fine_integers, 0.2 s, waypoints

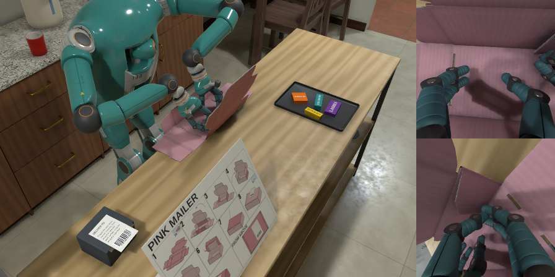R 522 -67 26, 48 34 -81, -54 -61 -57, 0, tips 0 -2 143, 12 1 146, -12 2 145. L 485 33 22, 41 7 -91, 2 -100 -6, 58, tips 0 37 146, 12 -37 146, -12 -38 146. Base. Camera 1178 -984 995, -43 60 -68, 81 58 0
52156,-6738,2633,-23945,9653,-4532,0,0,-249,14347,1152,125,14610,-1152,244,14517,48495,3283,2228,-30073,-180,-6529,5767,0,3739,14556,1152,-3656,14643,-1151,-3820,14645,0,0,0

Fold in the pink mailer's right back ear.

52268,-6835,2642,-23956,9629,-4525,0,0,65,14222,1152,-125,14411,-1151,-22,14407,48419,3349,1131,-30037,-238,-6333,5944,0,4130,14662,1151,-3608,14656,-1152,-3162,14657,1,-19,-1
